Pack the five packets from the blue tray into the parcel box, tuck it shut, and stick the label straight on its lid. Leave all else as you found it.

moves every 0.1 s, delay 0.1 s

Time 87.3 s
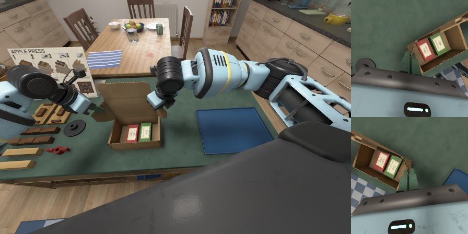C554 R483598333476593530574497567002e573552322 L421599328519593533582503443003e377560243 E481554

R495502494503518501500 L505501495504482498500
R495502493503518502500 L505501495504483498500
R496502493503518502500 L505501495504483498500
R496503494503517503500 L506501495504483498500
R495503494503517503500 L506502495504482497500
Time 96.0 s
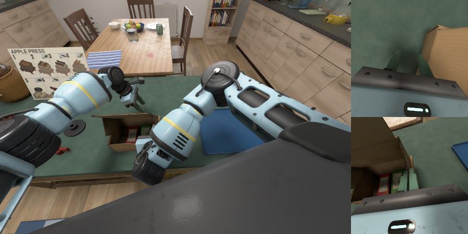C554 R479613316494548587600499507002e532553316 L456622351534594506507504400045e415560274 E481554

L500513494506500500500e484506491
L501510494503500500500e490503494
R500499501500500500515 L500508495
L500505497
hold
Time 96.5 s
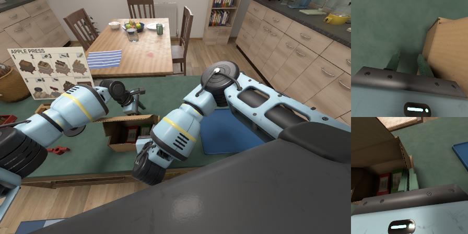C554 R479613316494548587600499508003e532553316 L456629347533593515507514401045e408564270 E481554

hold
R500499497
R501492484e491494497
R502485473499500499500e477476493
R503483481497496494500e482463495
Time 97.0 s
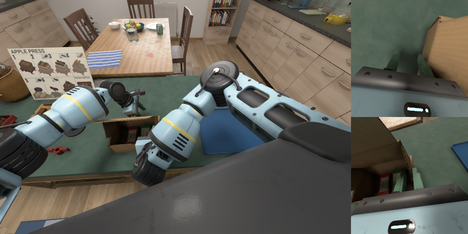C554 R479611313494548587600499508018e531552315 L456630347533593515507513401045e408564269 E481554

R505484494495493489500e495457499
R507485501493491487500e502453499
R507485502493490486503e506457499
R506484501493490486500e515466503
R506483501493489487500e519473504
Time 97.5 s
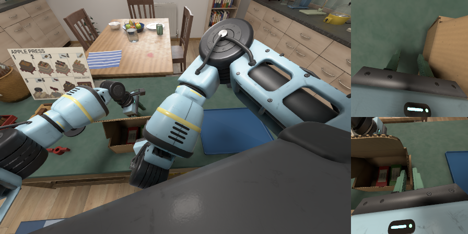C554 R482602308492557582596482522021e527529314 L456629347533593515507513401045e408564269 E481554

R506483502493488489500e521473502
R506485501493487489500e524477503
R505481502494486491500e526476501
R506483502495485492500
R504481502496484493500 L500499500
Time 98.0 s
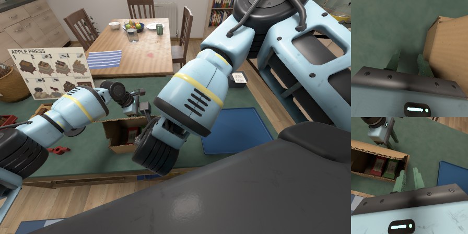C554 R485593309488570571582466547021e540515316 L456630347533593515507513401045e408564270 E481554

R503481501497483494503
R501481501497483496500
R498481501498483497500
R495482500500482498500
R492483499500482500500e524490496
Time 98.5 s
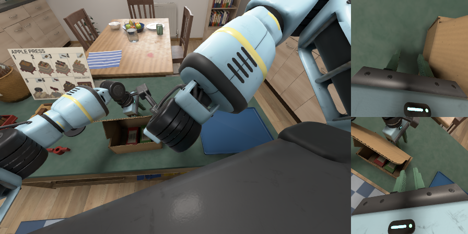C554 R486583310474575560559463572021e557506315 L456629347533593515507513401045e408564270 E481554

R489485499501482501500e520492496
R486488498502482501500
R484490497503482502500
R484492497503483503500
R483494497504483503500
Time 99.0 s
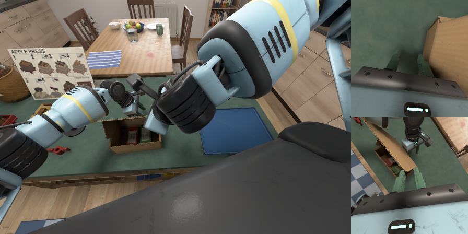C554 R479575309454574550531461587024e567503314 L456629347533593515507513401045e408564270 E481554

R483495497504483504503
R483496497505483504500e507505502
R484496497506483504500e506505502
R484496496506484505500e505507503
R485497496505485505500
